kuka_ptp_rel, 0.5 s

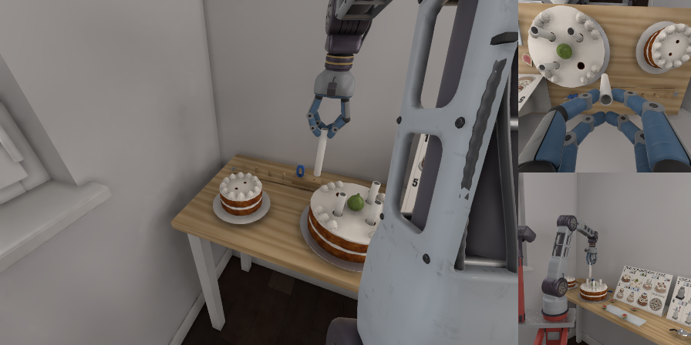R joints 30 12 97 0 70 -76, 747 -251 265, 1 0 -100, 70 71 1, 13, tips 18 -12 147, 18 17 147, -18 7 144, -18 -5 144. Torso joints 297. Base. Head -26 34. Camera 323 152 507, 74 -36 -57, -43 -90 0

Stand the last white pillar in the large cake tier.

PTP_REL {A1 6.73, A2 -3.72, A3 8.63, A4 -0.24, A5 -4.67, A6 -3.85}
GRIP(0.0)
